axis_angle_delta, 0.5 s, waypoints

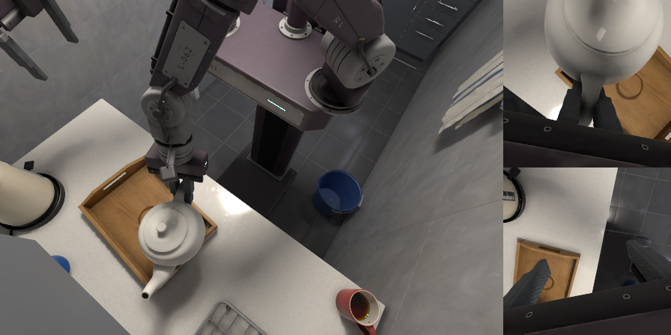R 402 -351 1261, 0 0 -100, -93 -38 0, 110. L 457 39 1106, 29 15 -94, 44 -90 0, 17. Camera 520 242 1659, -37 -20 -91, -59 81 6

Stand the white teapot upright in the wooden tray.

right position: -0.1 0.0 0.0
left position: 1.5 -11.2 -7.8; rotation: 0.09 -0.54 0.84 3.3; gripper: 0.0
